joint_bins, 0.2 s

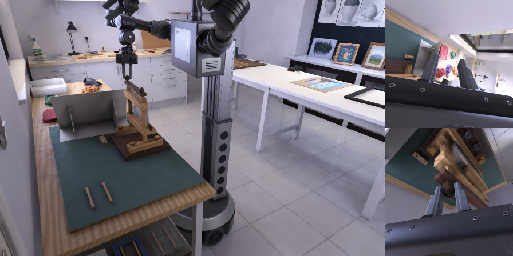R joints 103 25 -93 128 -69 -1 129, 437 -69 380, 14 31 -94, -91 41 0, 23. L joints 135 62 -94 106 -55 23 -4, 551 282 716, 60 -62 -51, 1 -63 78, 38. Torso joints 918. Base. Camera 712 1338 736, -39 -81 -43, -90 43 1

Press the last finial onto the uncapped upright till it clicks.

126 128 127 128 128 126 127 0 128 128 128 128 128 128 128 87 128 128 128 128
